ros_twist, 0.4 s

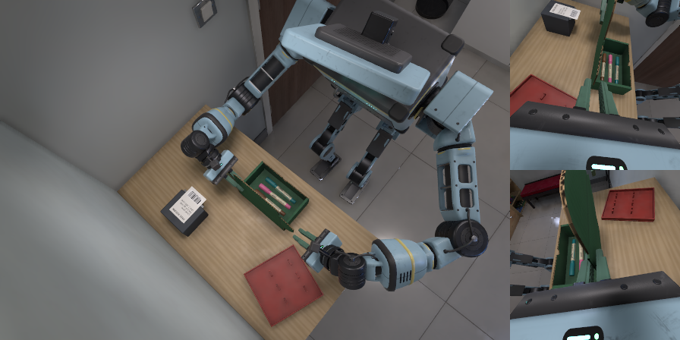R 575 -108 945, -6 82 -57, 100 8 0, 7. L 574 145 968, 1 -82 -58, -100 -1 0, 16. Base. Camera 728 247 2040, -19 -31 -93, -68 73 -10

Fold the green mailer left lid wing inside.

right_twist: {linear: {x: 0.000, y: 0.000, z: 0.000}, angular: {x: 0.00, y: 0.00, z: 0.00}}
right_gripper: {position: 0.000}
left_twist: {linear: {x: 0.104, y: -0.013, z: -0.036}, angular: {x: 0.00, y: 0.02, z: -0.01}}
left_gripper: {position: 0.051}
cmd_vel: {linear: {x: 0.000, y: 0.000}, angular: {z: 0.000}}
